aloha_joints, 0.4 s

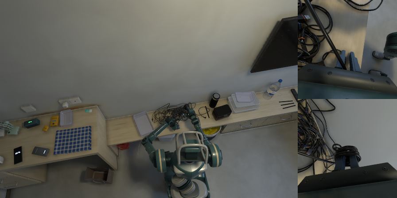R joints 20 7 -19 104 -1 -49 -71, 615 -118 165, 94 19 -30, 30 -2 95, 14. L joints 47 21 -62 88 67 -72 -34, 460 -16 19, 1 -50 -87, -100 -5 2, 14. Torso joints 81. Base. Camera -318 226 1998, 51 2 -86, -8 -99 -7
[0.818, 0.364, -1.078, 1.536, 1.167, -1.251, -0.590, 0.13, 0.346, 0.128, -0.339, 1.823, -0.012, -0.853, -1.238, 0.13, 0.081, 0.000, 0.000, 0.000]

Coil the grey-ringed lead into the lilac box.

[0.812, 0.369, -1.090, 1.558, 1.125, -1.247, -0.550, 0.12, 0.350, 0.125, -0.343, 1.811, -0.073, -0.887, -1.228, 0.00, 0.082, 0.000, 0.000, 0.000]
